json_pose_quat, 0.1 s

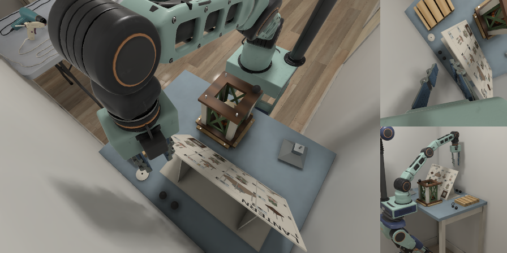R 655 52 317, 7 -3 -100, -94 32 -8, 38. Base. Camera 692 203 698, -33 -33 -88, -63 78 -6
{"arm": {"position": [0.655, 0.052, 0.317], "rotation": [0.022, -0.581, 0.813, -0.033], "gripper": 0.038}, "base": [0.000, 0.000, 0.000]}

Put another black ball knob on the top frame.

{"arm": {"position": [0.676, 0.048, 0.303], "rotation": [0.030, -0.636, 0.770, -0.035], "gripper": 0.039}}
